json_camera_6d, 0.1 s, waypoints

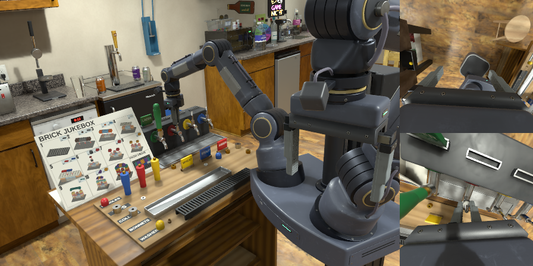R -112 -57 1515, 8 92 38, 40 -38 83, 16. L 187 63 454, 9 92 38, -72 -21 66, 110. Base. Camera 674, -8 -92 -38
{"right": {"position": [-0.112, -0.057, 1.515], "rotation": [-0.914, -0.083, 0.398, 0.397, -0.384, 0.833], "gripper": 0.016}, "left": {"position": [0.187, 0.063, 0.454], "rotation": [-0.685, 0.333, -0.648, -0.723, -0.205, 0.660], "gripper": 0.110}, "base": [0.000, 0.000, 0.000]}

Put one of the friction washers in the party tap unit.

{"right": {"position": [-0.111, -0.048, 1.519], "rotation": [-0.914, -0.084, 0.398, 0.398, -0.386, 0.832], "gripper": 0.010}, "left": {"position": [0.187, 0.063, 0.454], "rotation": [-0.691, 0.327, -0.644, -0.717, -0.205, 0.666], "gripper": 0.110}, "base": [0.000, 0.000, 0.000]}
